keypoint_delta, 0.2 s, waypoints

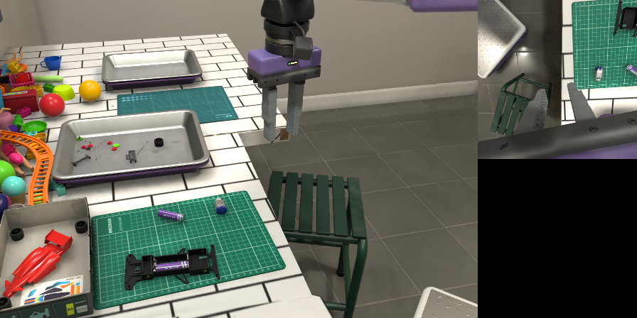R 75 381 698, 1 100 0, -90 1 -43, 34. Camera 542, 0 53 85, 100 0 0

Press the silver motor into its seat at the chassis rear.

R450537500501501494496500508
